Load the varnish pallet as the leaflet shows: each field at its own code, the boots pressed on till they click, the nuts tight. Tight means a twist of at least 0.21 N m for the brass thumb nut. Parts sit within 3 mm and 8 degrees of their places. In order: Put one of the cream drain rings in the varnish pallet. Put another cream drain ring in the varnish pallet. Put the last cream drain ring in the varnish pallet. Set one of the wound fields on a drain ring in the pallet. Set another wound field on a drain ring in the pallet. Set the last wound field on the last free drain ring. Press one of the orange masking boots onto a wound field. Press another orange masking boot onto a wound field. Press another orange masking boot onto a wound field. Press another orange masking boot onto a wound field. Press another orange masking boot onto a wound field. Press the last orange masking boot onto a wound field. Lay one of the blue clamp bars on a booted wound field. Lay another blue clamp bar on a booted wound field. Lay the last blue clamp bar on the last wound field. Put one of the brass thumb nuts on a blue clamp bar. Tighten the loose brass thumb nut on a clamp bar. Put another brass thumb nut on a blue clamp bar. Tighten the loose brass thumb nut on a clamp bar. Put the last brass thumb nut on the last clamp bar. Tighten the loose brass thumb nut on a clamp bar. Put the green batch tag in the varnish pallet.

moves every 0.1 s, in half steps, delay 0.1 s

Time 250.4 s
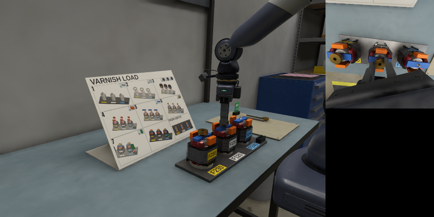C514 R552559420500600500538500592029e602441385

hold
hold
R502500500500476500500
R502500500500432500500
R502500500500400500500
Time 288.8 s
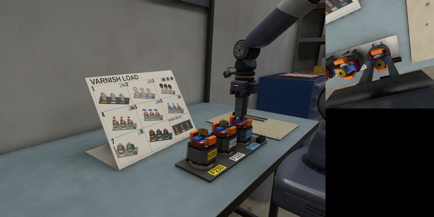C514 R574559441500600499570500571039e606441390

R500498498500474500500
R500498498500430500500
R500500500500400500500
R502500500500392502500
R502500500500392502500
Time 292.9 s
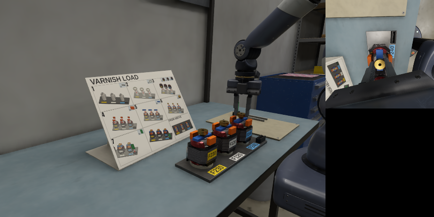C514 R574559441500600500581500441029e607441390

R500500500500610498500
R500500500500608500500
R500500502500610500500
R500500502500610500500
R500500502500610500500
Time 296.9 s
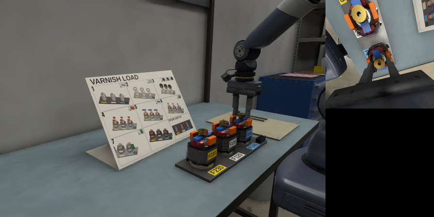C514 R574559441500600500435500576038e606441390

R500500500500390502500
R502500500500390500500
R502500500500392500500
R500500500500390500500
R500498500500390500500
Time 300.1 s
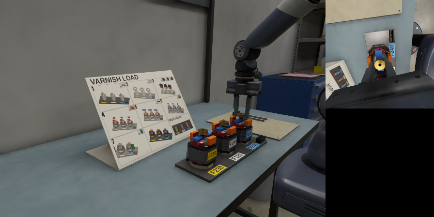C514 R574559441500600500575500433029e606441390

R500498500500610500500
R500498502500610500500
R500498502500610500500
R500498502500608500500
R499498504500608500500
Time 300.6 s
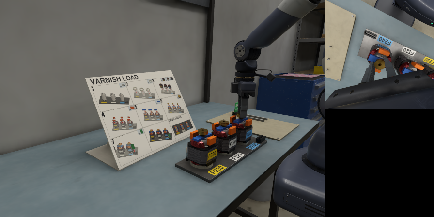C514 R574559441500600500480500402029e607441390

R499498504500610500500
R499500504500610500500
R499500504500610500500
R499500506502608500500
R501500506502610498500
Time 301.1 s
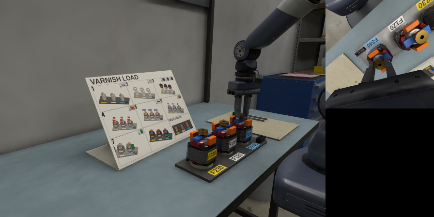C514 R574559440500600499405500468029e606441390

R501500506500612498500
R501500506500610498500
R503500507502610498500
R503500505502608498500
R503500505502610498500
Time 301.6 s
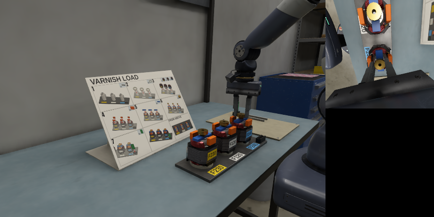C514 R574560440500600499424500565029e606442390

R505500505500610498500
R505500505500608498500
R506500503500610498500
R506500503500610498500
R506500503500608498500
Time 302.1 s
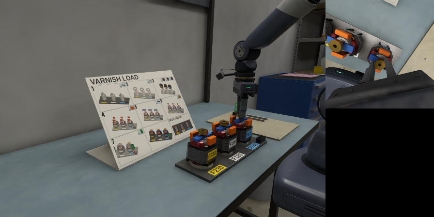C514 R574560441499600500519501598029e606442390

R506498501500584498500
R504498501500540498500
hold
hold
R504498501500498498510
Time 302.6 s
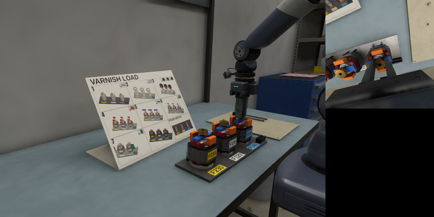C514 R574560441499600500571500571029e606442390

R504498501500498498509
hold
R502500500
R502500500500492500500
R500500500500454500500
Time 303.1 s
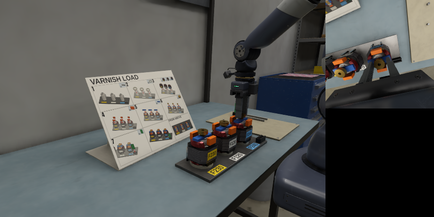C514 R574559441500600500570500571038e606441390

R500500500500414500500
R500500500500394500500
R502500500500390500500
R502500500498390502500
R502500500498390502500
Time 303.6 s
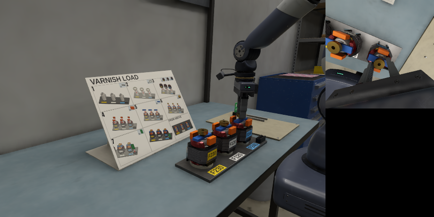C514 R574560441500600500502500600038e606442390

R500498500500390500500
R500498500502390500500
R500500500500390502500
R502500500500390500500
R502500500500390500500
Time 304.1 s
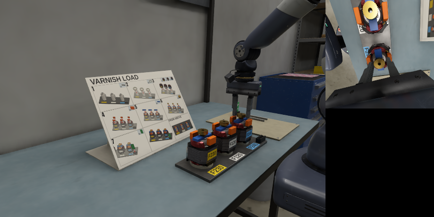C514 R574560441500600500415500552038e606442390

R500500498500390500500
R500500500500390500500
R500498500500390500500
R502498500500390502500
R502500500500392502500
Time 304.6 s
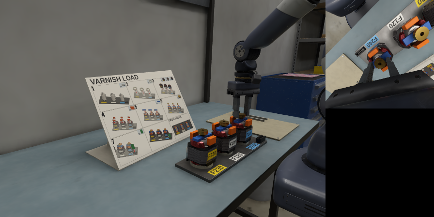C514 R574560441500600500412500453038e606442390

R500500500500392500500
R500500500500388500500
R502500500500390500500
R502500500500392500500
R500500500500392500500
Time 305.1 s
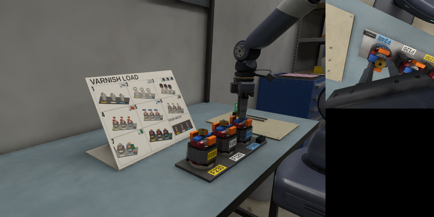C514 R574560441500600500496500400038e606442390

R500498500500390500500
R500498500500390500500
R500500500500390502500
R502500500500390502500
R502500500500398500500
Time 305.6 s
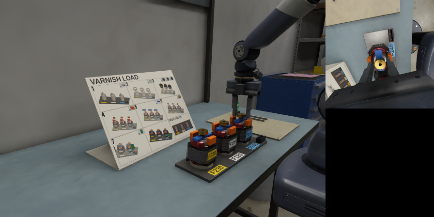C514 R574559441501600499578499438038e606442390

R500500500500438500500
R500500500500478500500
hold
R502498500500500502482
hold
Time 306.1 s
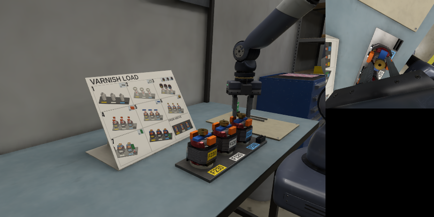C514 R574560441501600499600499492038e606442391

hold
hold
R502500498500508498500
R502500498500546498500
R502500498500588500500
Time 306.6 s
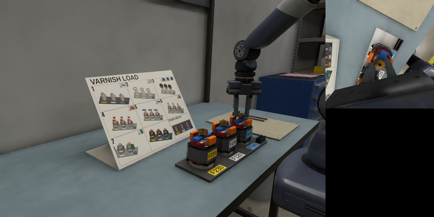C514 R574559441500600500600500490029e606442390

R502500498500606500500
R500500500500608498500
R500500500500610498500
R500500500500612500500
R500500500500610500500
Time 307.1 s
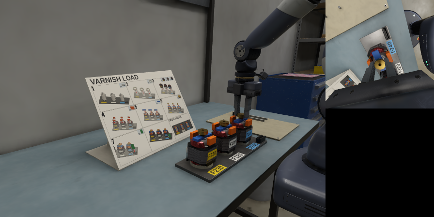C514 R574560441500600500550500414029e606441390

R498500502500610500500
R498500502500608500500
R498500502500610500500
R499500504500610500500
R499500504500610500500
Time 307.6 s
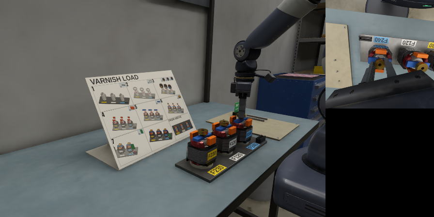C514 R574560440501600500461500408029e606441390

R499500504502608500500
R499500506502610500500
R501500506502610500500
R501500506502610500500
R501500506500610498500
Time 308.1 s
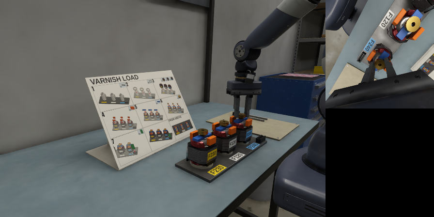C514 R574560440500600499400500498029e606442390

R503500507500608498500
R503500505502608498500
R503500505502608498500
R503500505500610498500
R505500505500610498500
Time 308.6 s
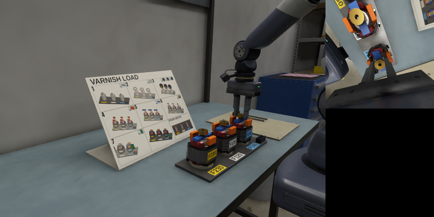C514 R574560440500600499439500579029e606442390

R506500503500612498500
R506500503500610498500
R506500503500608498500
R506500501500600498500
R504500501500564498500
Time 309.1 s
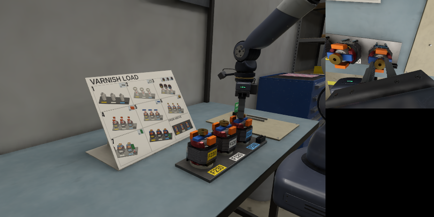C514 R574560441499600500547501588029e606442390

R504500501
hold
R504500501500500498500
hold
hold
R504500501500500498510
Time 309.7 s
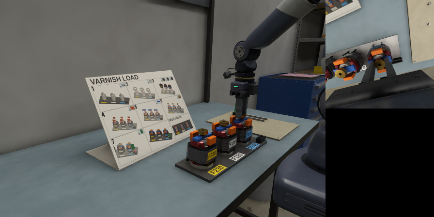C514 R574560441500600500570500571029e606442390

R504500501500500498509
hold
R502500500500498500500
R502500500500490500500
R500500500500454500500
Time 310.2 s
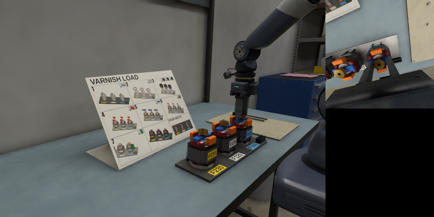C514 R574560441500600500570500572038e606442390

R500498500500414500500
R500498500500394500500
R500500500500390502500
R500500500500390502500
R502500500500392500500
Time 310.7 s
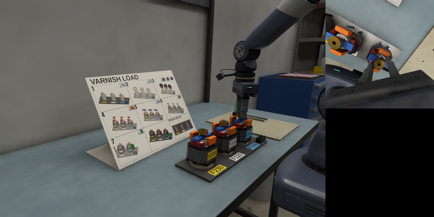C514 R574560441500600500491500600038e606442390

R502500498500392500500
R502500498500390500500
R500498500500392500500
R500498500500392500500
R500500500500390500500
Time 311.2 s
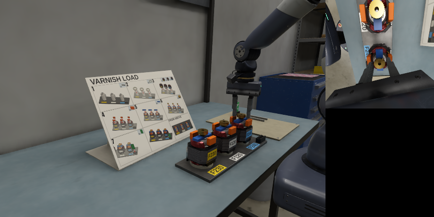C514 R574560441500600500410500543038e606442390

R502500500500390500500
R502500500500390500500
R500500500500390502500
R500500500498390500500
R502500500500390500500
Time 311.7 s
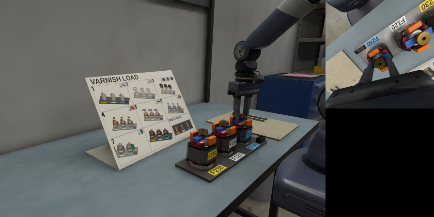C514 R574560441500600500417500444038e606442390

R502500500500390500500
R502498500500392500500
R500498500500392500500
R500500500500390502500
R500500500500390502500
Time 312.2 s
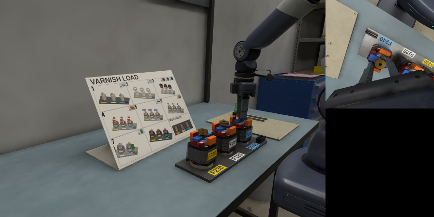C514 R574560441500600500507500400038e606442390

R502500500500392500500
R502500500500392500500
R500500500500398500500
R500498500500436500500
hold
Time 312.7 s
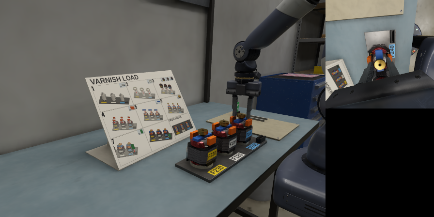C514 R574560441500600499583499444038e606442391

hold
R500500500500500502482
hold
hold
hold
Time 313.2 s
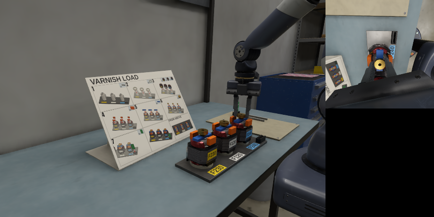C514 R574560441500600499588500453029e606442391

R502500500502508500500
R502500500502546500500
R502500500500586498500
R500500500500606500500
R500500500500608500500
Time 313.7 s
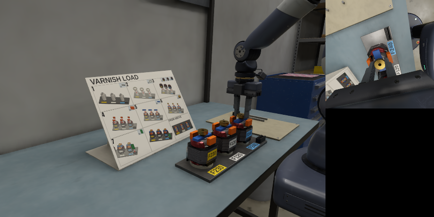C514 R574560441500600500559500420029e606442390

R500500502500610500500
R500500502500610500500
R500500502500610500500
R500500502500608500500
R500500502500610500500
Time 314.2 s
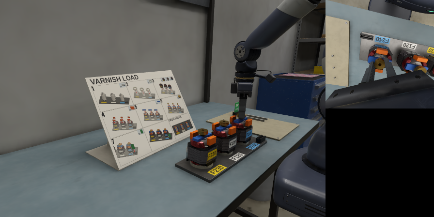C514 R574560441500600500460500408029e606442390

R499500504500608500500
R499500504500610500500
R501500504500610500500
R501500504500608500500
R501500504500610500500
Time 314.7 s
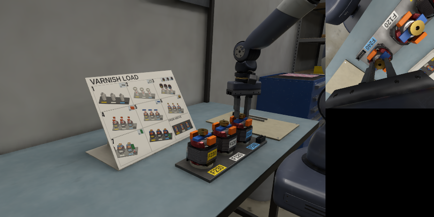C514 R574560440500600499401500487029e606442390

R501500504502612500500
R501500504502610498500
R503500505500608498500
R503500505500608498500
R503500505500612498500
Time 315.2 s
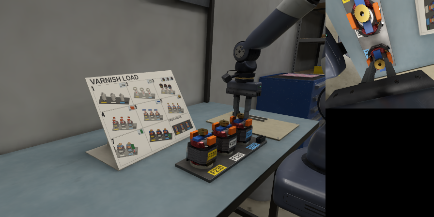C514 R574560440500600499439501579029e606442391

R504500503500610498500
R504500503500610498500
R504500503500610498500
R504500503500608498500
R504500503500602498500
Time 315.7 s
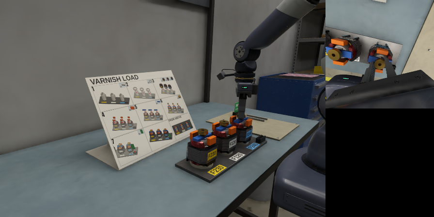C514 R574560441500600499538501593029e606442391

R504500503500564498500
hold
R504500501500504500500
hold
hold
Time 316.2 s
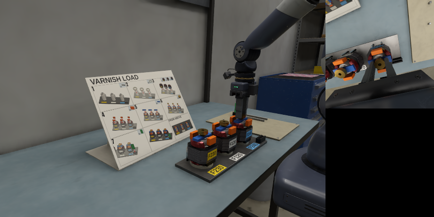C514 R574560441500600500571501571029e606442391

R504500501500498500510
R504500501500498500509
hold
hold
R500498500500492500500
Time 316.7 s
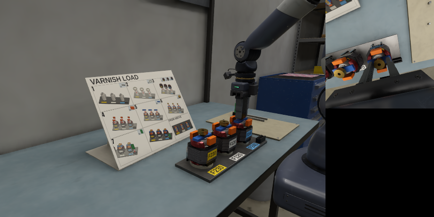C514 R574560441500600500570501571038e606442391

R500498500500454500500
R500500500500412500500
R500500500500396500500
R502500500500392500500
R502500500500392502500
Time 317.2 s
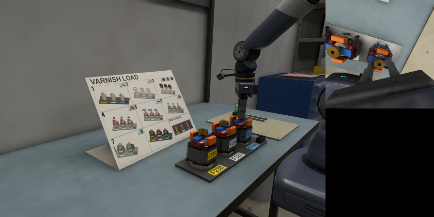C514 R574560441500600499512500599038e606442391

R500500500500392502500
R500500500500390500500
R500500500500390500500
R500498500500390502500
R502498500500390502500
